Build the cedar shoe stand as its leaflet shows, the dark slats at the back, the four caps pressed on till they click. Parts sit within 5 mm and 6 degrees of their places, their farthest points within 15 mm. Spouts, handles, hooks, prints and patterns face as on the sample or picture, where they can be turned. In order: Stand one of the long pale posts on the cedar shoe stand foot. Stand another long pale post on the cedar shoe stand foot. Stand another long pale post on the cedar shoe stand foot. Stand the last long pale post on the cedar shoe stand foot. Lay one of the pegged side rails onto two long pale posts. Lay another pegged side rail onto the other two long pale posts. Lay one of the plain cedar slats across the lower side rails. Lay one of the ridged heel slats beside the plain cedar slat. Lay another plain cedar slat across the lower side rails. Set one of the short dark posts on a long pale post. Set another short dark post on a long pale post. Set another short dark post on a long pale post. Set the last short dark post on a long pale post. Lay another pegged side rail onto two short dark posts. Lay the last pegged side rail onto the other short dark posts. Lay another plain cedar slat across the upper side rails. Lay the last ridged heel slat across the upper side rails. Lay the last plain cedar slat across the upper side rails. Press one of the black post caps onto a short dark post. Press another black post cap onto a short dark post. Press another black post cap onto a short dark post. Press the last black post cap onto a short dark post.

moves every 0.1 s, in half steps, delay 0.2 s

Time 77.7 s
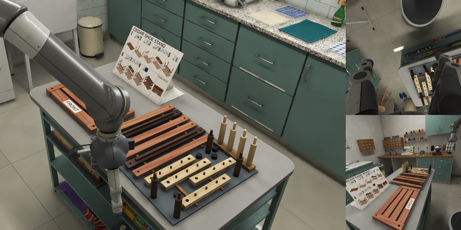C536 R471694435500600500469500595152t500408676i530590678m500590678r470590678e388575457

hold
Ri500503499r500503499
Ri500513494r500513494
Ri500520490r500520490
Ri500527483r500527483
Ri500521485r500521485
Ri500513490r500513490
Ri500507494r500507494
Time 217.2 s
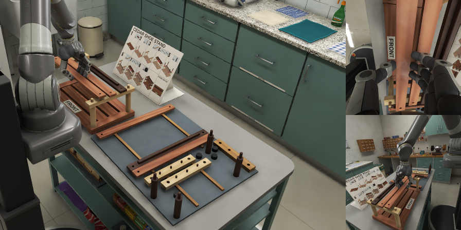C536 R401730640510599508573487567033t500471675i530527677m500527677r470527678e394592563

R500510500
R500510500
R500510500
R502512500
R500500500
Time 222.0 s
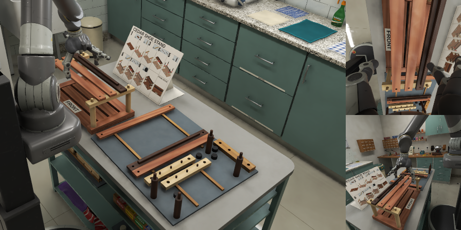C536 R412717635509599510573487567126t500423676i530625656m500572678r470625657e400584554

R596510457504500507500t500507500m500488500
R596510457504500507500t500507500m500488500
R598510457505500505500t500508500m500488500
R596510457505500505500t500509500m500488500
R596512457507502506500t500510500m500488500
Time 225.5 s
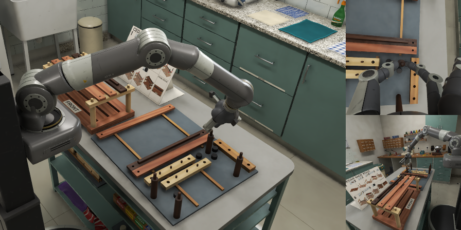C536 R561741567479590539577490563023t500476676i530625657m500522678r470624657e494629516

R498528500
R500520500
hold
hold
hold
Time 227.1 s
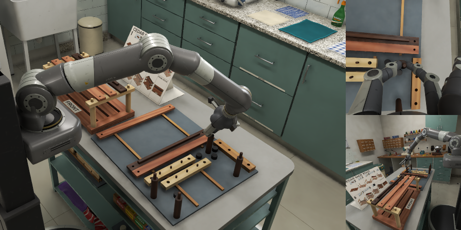C536 R561747568479590539577490563007t500484676i530623658m500515678r470623658e495632517

R500496500t500522489i500492506r500492506
R500484500i500492506r500492506
R498468501i500492506r500492506
R493446504i500492505r500492505
R485426511i500492505r500492505
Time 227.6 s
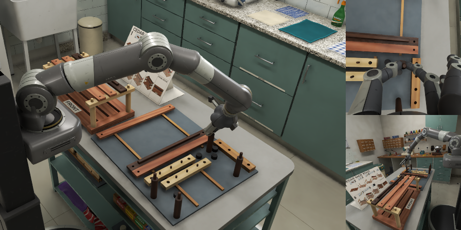C536 R561745568479590539577490563005t500486675i530612667m500514677r470613667e495632517

R472416522
R457416535i500494503r500494503
R444426547500502500500
R434440554i500496502r500496502
R429452557i500496502r500496502
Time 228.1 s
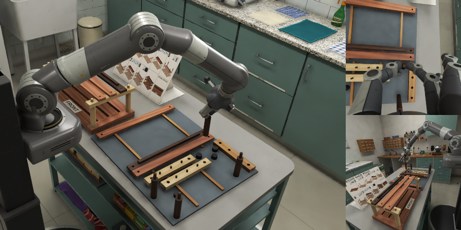C536 R553724574480590540577490562005t500486675i530602673m500514677r470602673e487616517

R426462561
R423472564
R421476566i500497501r500498501
R419480565500500502500
R422486564
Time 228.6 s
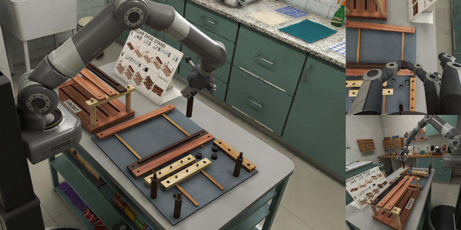C536 R531713593481590540578490562005t500486675i530596676m500514677r470597676e471598524

R421488566
R421486566
R419486565
R419486565
R419488565
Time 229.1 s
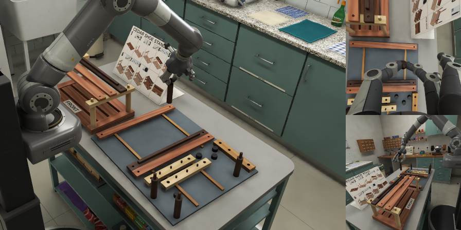C536 R508709611480590539578490562005t500486675i530595676m500514677r470596676e460591531

R421486566502502500500
R421486566
R421486566
R419488565500500500500
R419486565
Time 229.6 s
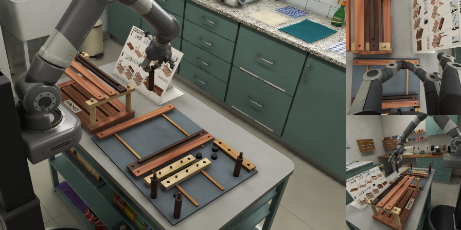C536 R486705630480589540579490561005t500486675i530595676m500514677r470596676e450588537

R421486566
R422486564
R422486564
R419486565
R419486565500502500500
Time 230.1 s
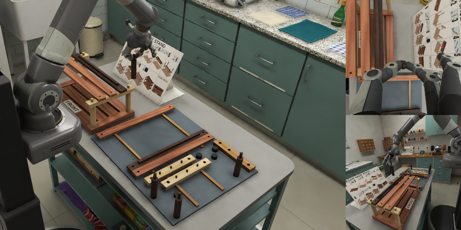C536 R466702646480590540579490561005t500486675i530595676m500514677r470596676e443587544

R421488566
R421488566
R421488566
R419486565
R420486563
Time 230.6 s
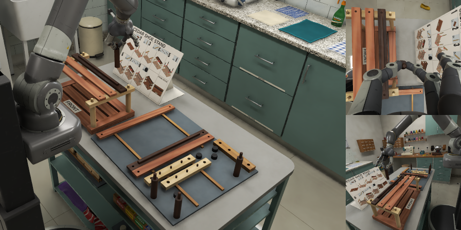C536 R444699665481590540579491560005t500486675i530595676m500514677r470596676e433589553

R420486563
R421486566502502500500
R421488566
R421488566
R419488565
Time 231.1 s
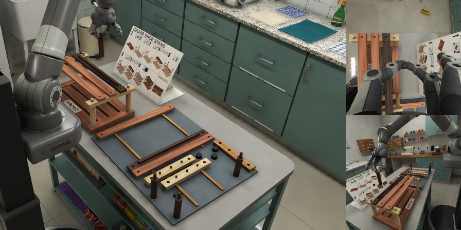C536 R422695683481590540580491559005t500486675i530595676m500514677r470596676e423594564

R422492564
R429504557
R439516550
R462524530
R487526513
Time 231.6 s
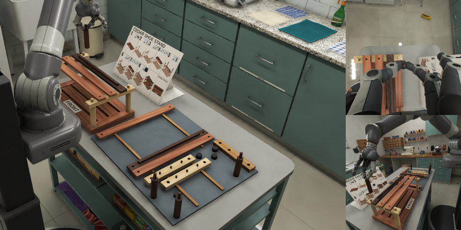C536 R401694701481590540580491559005t500486675i530595676m500514677r470596676e412605577

R500514502502502500500
hold
R500500498
hold
hold
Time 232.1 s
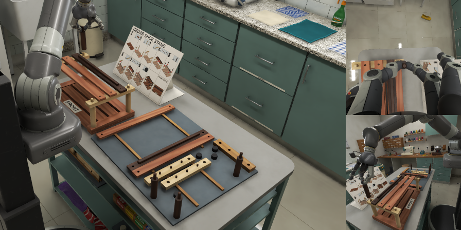C536 R397699704481590540580490559005t500486675i530595676m500514677r470596676e409610581

hold
hold
R502498499
hold
R500498500
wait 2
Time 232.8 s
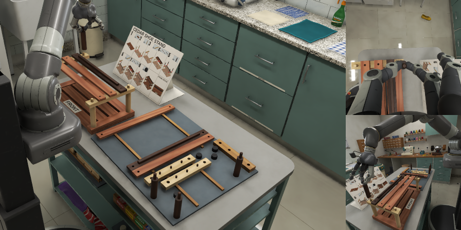C536 R398699704481589541580490559005t500486675i530595676m500514677r470596676e410610581

R499506498
R497514495
R495518495
R495518495
R497514497
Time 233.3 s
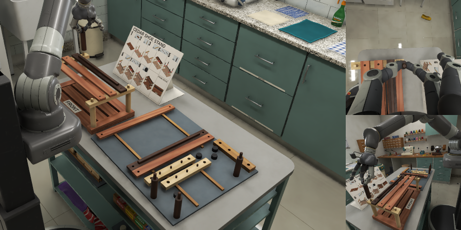C536 R397701703481589541580490559005t500486675i530595676m500514677r470596676e409610581

R500510498
R500508500
R500508500
hold
hold
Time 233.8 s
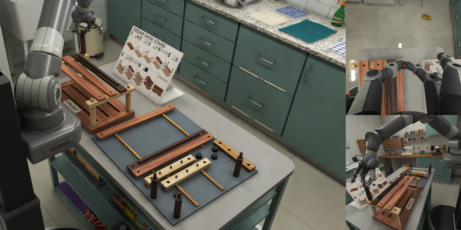C536 R397704703481589541580490559005t500486675i530595676m500514677r470596676e409611581

R500514500
R502522500498500500500
R502530499
R500538500
R500538500
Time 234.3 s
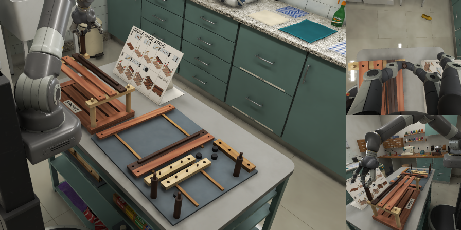C536 R397705703481589541580490559005t500486675i530595676m500514677r470596676e409611581

R500538500
R500538498
R500546498
hold
hold
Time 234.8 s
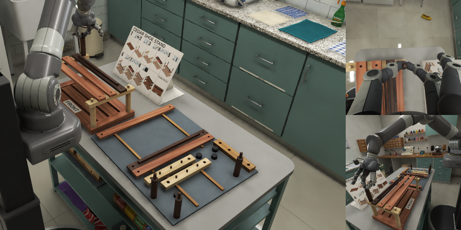C536 R397708703481589542580489559005t500487674i530595676m500515676r470596676e410612582

hold
R500522498496500499500t500511496m500482493
R500504498498500500500t500499500m500499500
R500500502500500500500t500498500m500501500
R502498500t500497500m500502500
R500486500t500497500m500503500
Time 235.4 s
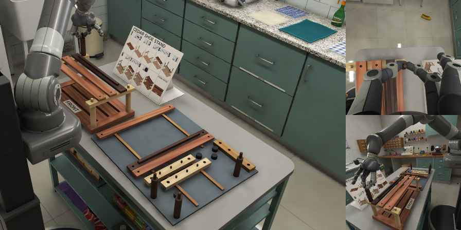C536 R396707703482589542580489559007t500486675i530595676m500516677r470596676e409611581

R500470500t500497500
R503452497m500501500
R507444487500498500500t500496500i500511494m500501500r500511494
R522458458500492500500t500495501i500517491m500501501r500517490
R540480427501488502500i500517490m500502501r500516490
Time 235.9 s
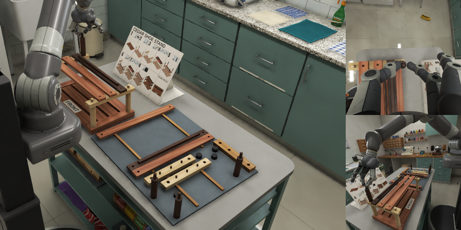C536 R397700702482589542580489559015t500481675i530595676m500519677r470597676e410607578

R549498411501486502500i500516489r500515489
R550510407500486502500t500498500i500513490r500513490
R548518408500486502500i500510492m500501500e541458446
R548518408500484502500t500499500r500505496
R550518407500484502500r500502498
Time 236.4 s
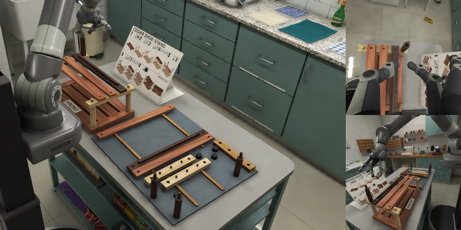C536 R407697684477588541574488566021t500477676i530619662m500521678r470619661e419594566

R552518407500484502500i500502499
R550518409498484501500r500501499
R548518408497486503500
R548518408499486504500
R550518409500484502500
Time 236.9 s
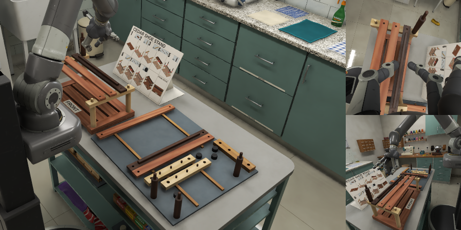C536 R421702656470587538563488577022t500476676i530625657m500522678r470624657e432585548

R550518409500484502500
R550518409499486504500
R550520409497486503500
R550518409498484501500
R550518409500484502500
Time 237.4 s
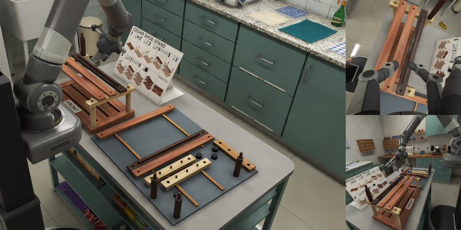C536 R433706632464587534553489584022t500476676i530625657m500522678r470625657e439582537

R550518409500484502500
R550518409498486501500
R550520409498486501500
R549520411500484502500
R550518409497484503500
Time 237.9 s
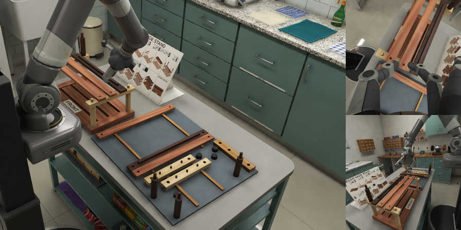C536 R447711607458586529540489591022t500476676i530625657m500522678r470625657e445580526

R550518409497486503500
R550518409498486501500
R550518409498486501500
R552518409498484501500
R552518409500484502500
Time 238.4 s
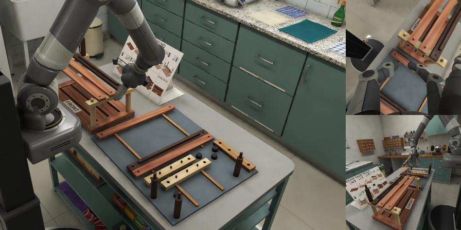C536 R461717579452585522526490596022t500476676i530625657m500522678r470625657e453582516

R551520411500486502500
R550520409498486501500
R550518409498484501500
R549518411498484501500
R550518409498486501500
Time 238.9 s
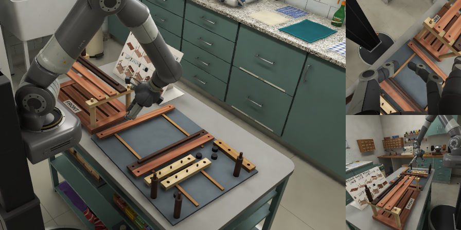C536 R473721555448584516514490599022t500476676i530625657m500522678r470625657e460586509

R549518411498486501500
R550518409498484501500
R549518411498484500500
R549518411498486500500
R547520410498486501500
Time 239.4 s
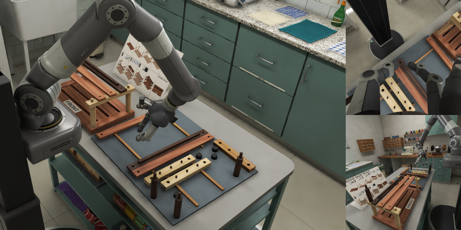C536 R487726530445583508500490600022t500476676i530625657m500522678r470625657e468591502

R547524412498486501500
R543530422498486501500
R536534432498488501500
R524534458498492500500
R511530480
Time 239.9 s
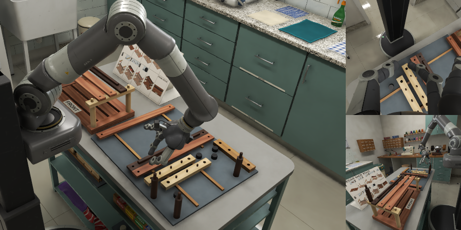C536 R501733503443582499485491598022t500476676i530625657m500522678r470625657e478602493

R503516495
R500504498
hold
hold
hold
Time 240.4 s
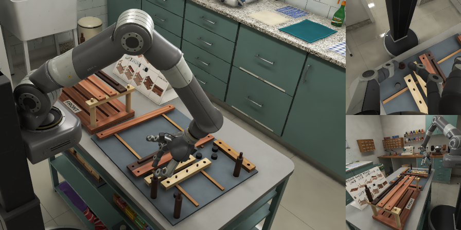C536 R503739499443582497483491598022t500476676i530625657m500522678r470625657e481605492

hold
R500500502
hold
R500500502
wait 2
R500510500502498500500
R500520500
R500528500
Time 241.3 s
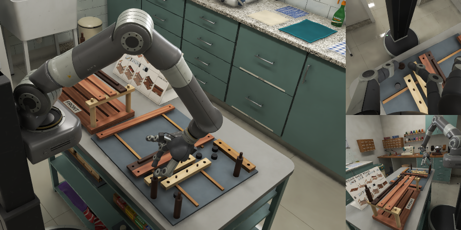C536 R503739499443582497483491598022t500476676i530625657m500522678r470625657e480605493

R500532500
R498530500
R500524500
R500512500
hold
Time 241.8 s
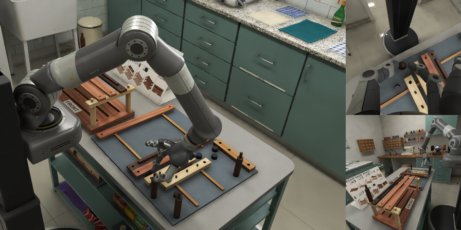C536 R503746499443582497482491598022t500476676i530625657m500522678r470625657e484610492

hold
Rt500503500m500496500
Rt500504500m500495500
Rt500504500
Rt500504500m500495500
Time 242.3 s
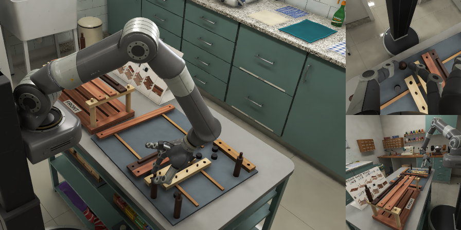C536 R503747499443582498482491598021t500477676i530625657m500521678r470625657e485611492

Rt500504500m500495500
Rt500504500m500495500
Rt500499500m500499500
Rt500507497i500497502m500487494r500497503
Rt500516493i500494505m500475487r500493506
